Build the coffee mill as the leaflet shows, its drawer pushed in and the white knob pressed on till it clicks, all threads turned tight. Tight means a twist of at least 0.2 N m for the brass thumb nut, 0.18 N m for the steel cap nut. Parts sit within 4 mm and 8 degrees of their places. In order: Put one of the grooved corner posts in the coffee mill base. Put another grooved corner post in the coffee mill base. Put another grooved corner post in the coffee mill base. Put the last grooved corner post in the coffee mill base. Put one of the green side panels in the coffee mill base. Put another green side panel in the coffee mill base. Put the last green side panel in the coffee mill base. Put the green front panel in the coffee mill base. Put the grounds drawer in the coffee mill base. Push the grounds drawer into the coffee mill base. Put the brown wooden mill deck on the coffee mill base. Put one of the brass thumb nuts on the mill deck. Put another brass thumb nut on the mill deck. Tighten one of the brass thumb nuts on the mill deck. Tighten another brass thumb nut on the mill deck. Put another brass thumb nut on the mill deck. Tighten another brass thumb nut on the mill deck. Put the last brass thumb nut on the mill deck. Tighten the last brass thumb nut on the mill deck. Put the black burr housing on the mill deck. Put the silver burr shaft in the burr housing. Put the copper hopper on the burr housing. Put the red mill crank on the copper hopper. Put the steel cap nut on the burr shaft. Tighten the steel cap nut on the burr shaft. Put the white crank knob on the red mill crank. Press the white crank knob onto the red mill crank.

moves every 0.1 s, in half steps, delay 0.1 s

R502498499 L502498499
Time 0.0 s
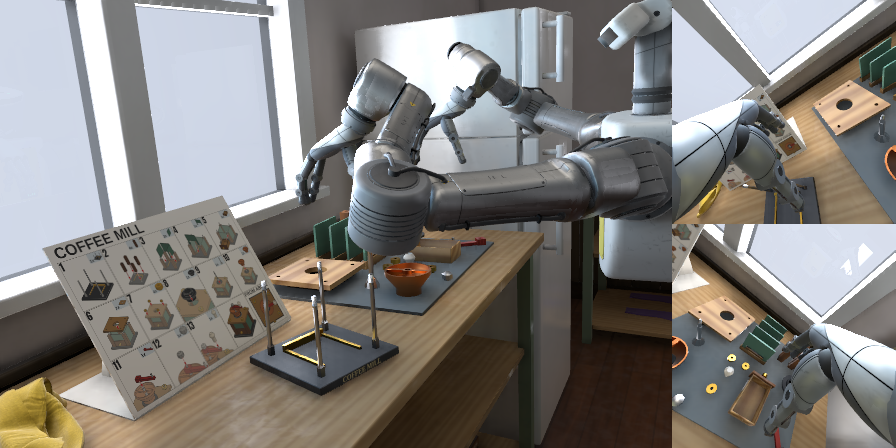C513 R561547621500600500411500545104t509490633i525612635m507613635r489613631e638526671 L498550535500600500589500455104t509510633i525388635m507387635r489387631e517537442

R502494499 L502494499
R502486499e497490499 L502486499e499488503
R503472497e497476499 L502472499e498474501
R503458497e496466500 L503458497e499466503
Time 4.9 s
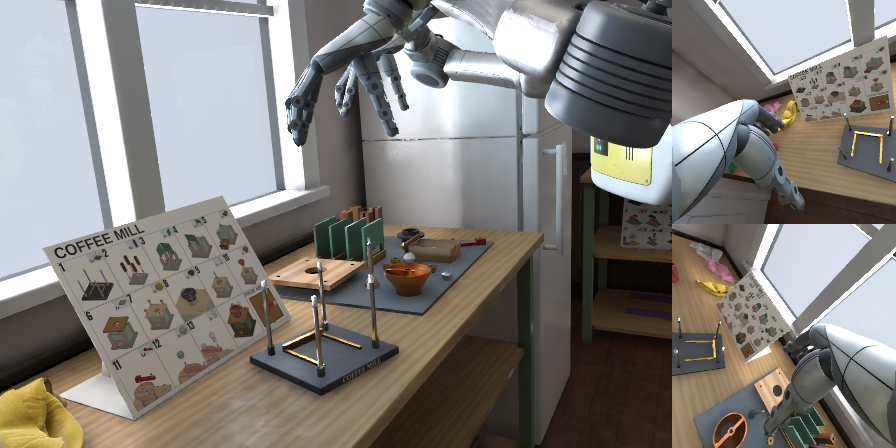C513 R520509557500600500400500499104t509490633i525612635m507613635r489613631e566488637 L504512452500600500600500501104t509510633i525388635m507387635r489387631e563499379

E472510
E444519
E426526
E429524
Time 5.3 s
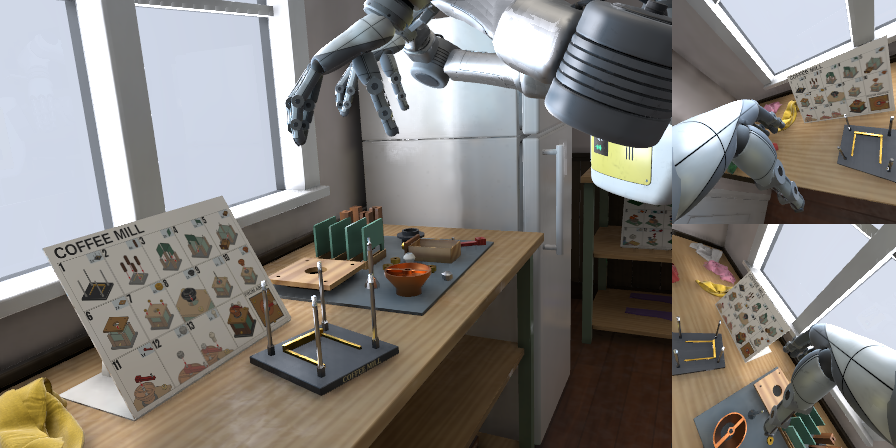C513 R520509558500600500400500499104t509490633i525612635m507613635r489613631e566488637 L504512452500600500600500501104t509510633i525388635m507387635r489387631e563499379

E453516
hold
hold
hold
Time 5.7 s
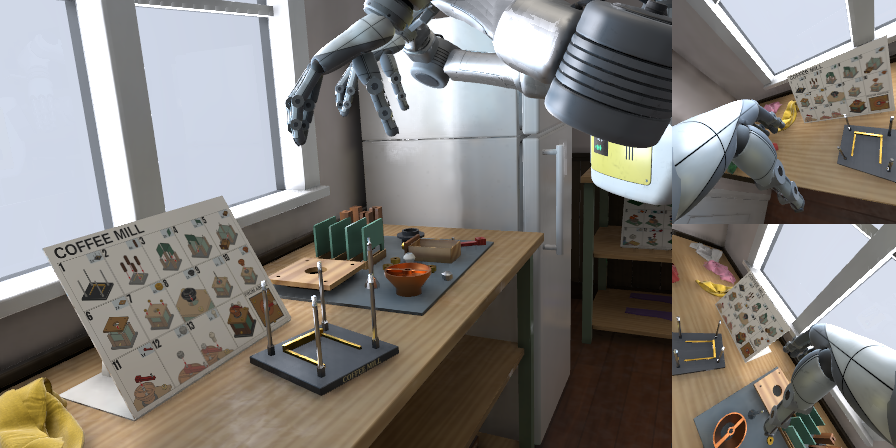C513 R520509558500600500400500499104t509490633i525612635m507613635r489613631e566488637 L504512452500600500600500501104t509510633i525388635m507387635r489387631e563499379

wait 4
Rr500498500
Rr499474500
Ri501500500r499442481
Rr500438454
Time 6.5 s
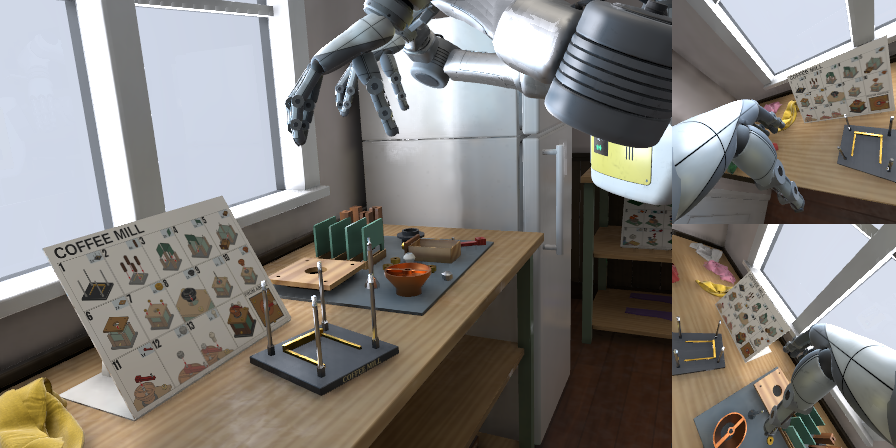C513 R520509558500600500400500499104t509490633i525612635m507613635r488605632e566488637 L504512452500600500600500501104t509510633i525388635m507387635r489387631e563499379

Rr501463447
Rr502488465
Rr501498487
Rr501500494
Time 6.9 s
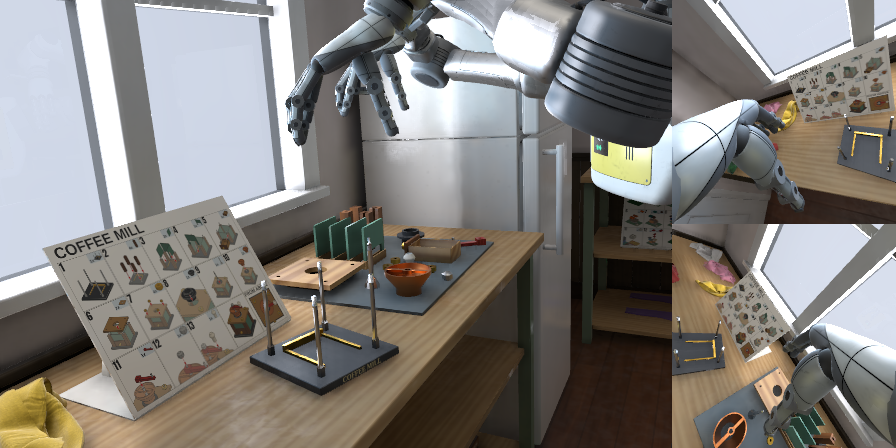C513 R520509558500600500400500499104t509490633i526612635m507613635r489543578e566488637 L504512452500600500600500501104t509510633i525388635m507387635r489387631e563499379

R502504499t501504501i500498501m500498500r500501495 L503500495502500499500
R502522499t501507501i500494501m500494500r500501497 L505508474512500497500
R504544499t502510500i500491500m500491500 L509516450524500496500
R503566497t502510500i500492499m500490500 L513526424533502493500
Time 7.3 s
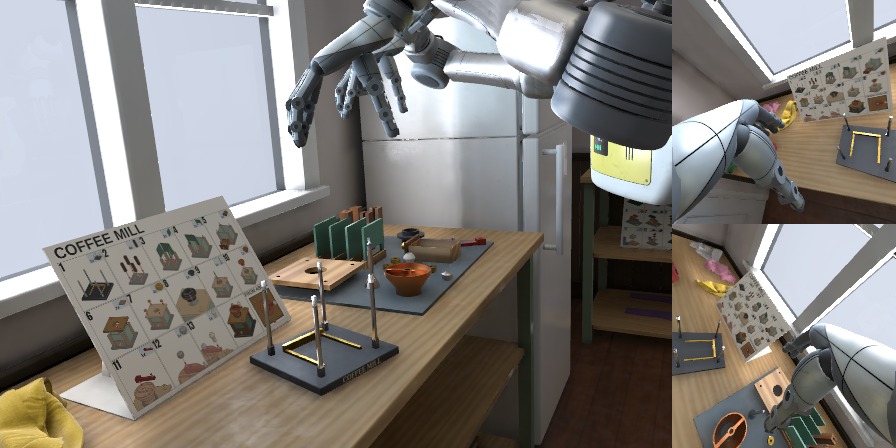C513 R520511558500600500400500499099t509494634i526608636m507610635r489544572e566489638 L504513450501600503600499501104t509510633i525388635m507387635r489387631e566500376

R503578497t502510500m500490500 L516532405538506494500
R504570499t502510500i500495499m500490500 L514534397536510496500
R502550501t502510500i500493500m500489500 L510534398531514500500
R502526501t502510500i500490500m500489500 L506532401526518505500
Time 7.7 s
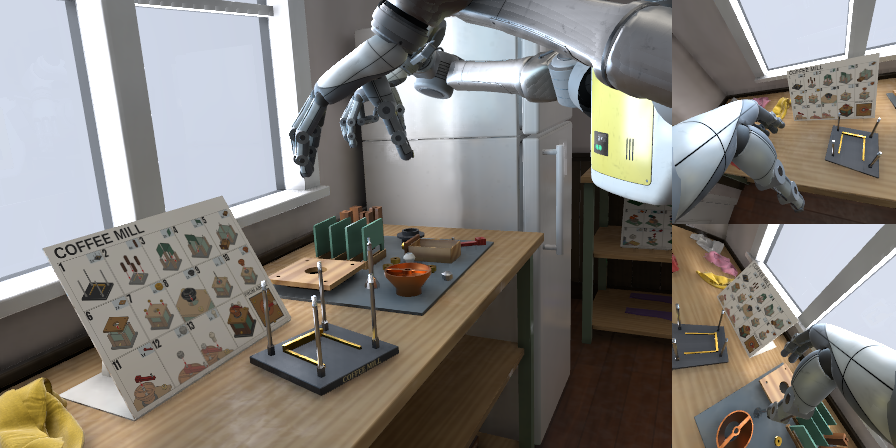C513 R521526557500600500400500499075t511507634i526599635m506597635r489544572e568496640 L507519433506596529600495496104t509510633i525388635m507387635r489387631e589506361

Rt502510500i500490500m500489500 L503532404523522508500
Rt502509500i500489500m500489500 L503532404522526511500
R501498502t500503500i500489500m500495500 L502532408518526512500
Rt500502500i500495500m500496500 L502526425513522509500
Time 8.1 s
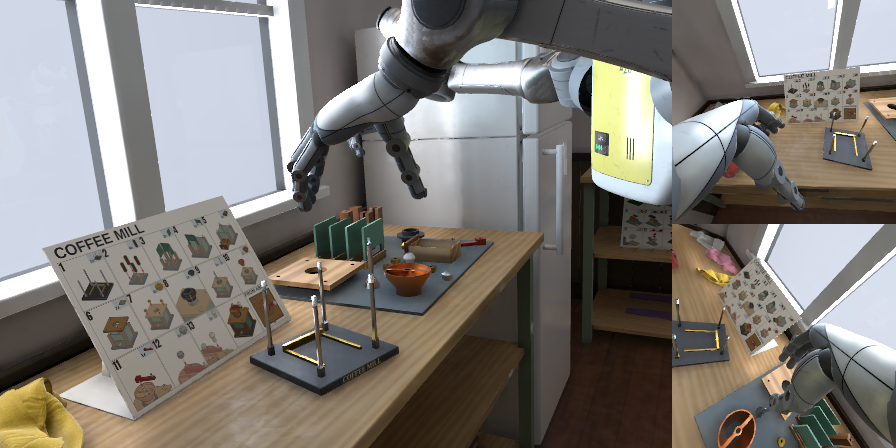C513 R521530557500600500400500499049t513520634i526586635m506583635r489544572e568498640 L507526412507589545598502479104t509510633i525388635m507387635r489387631e607510354

Rt500502500i500496500 L502518448508516506500
Rt499500500i500499500m500499500 L502508477503508503500
Rt501515497i499491499m500492498r500500498
Rt500501500i500499500m500499500r500500499 L503496503500500500500
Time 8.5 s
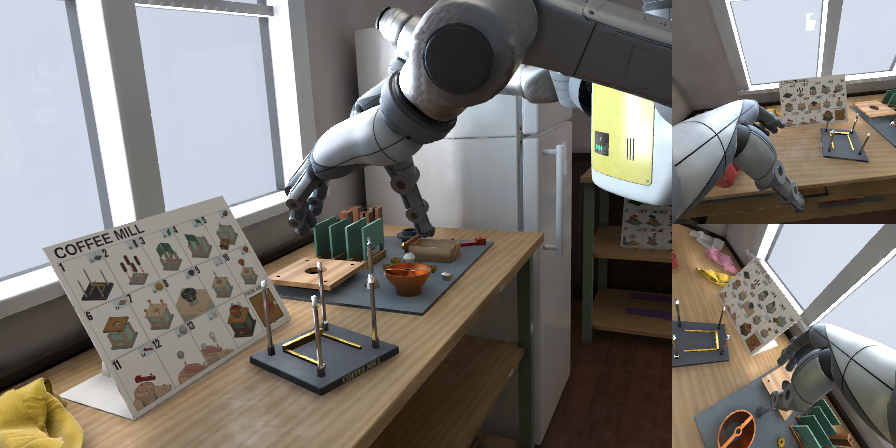C513 R520530557500600500400500499041t514522634i526579635m506579635r489544572e568498640 L507530400508586551594510468104t509510633i525388635m506387635r489387631e610516354

Rt500507499i500496499m500497499
Rt499494501i501503500m500504501r500500501
hold
Ri500503501
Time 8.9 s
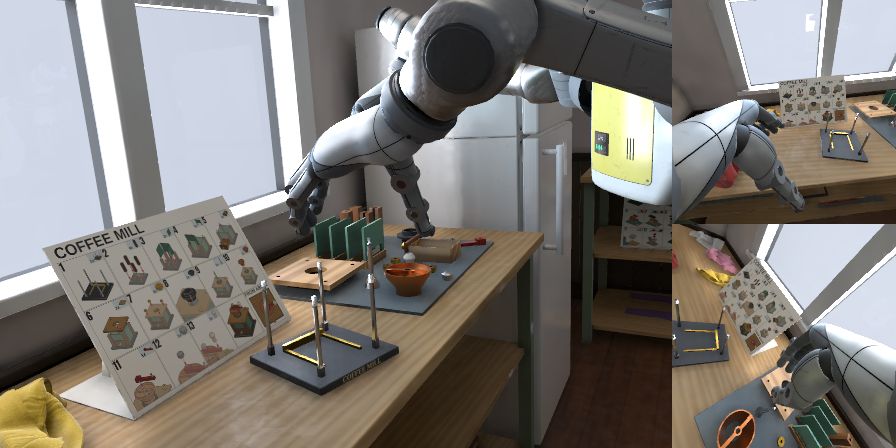C513 R520530557500600500400500499031t515528633i525575635m506576635r489544571e568498640 L507530400508586551594510468104t509510633i525388635m506387635r489387631e610516354

R503498503
L505496503
hold
hold
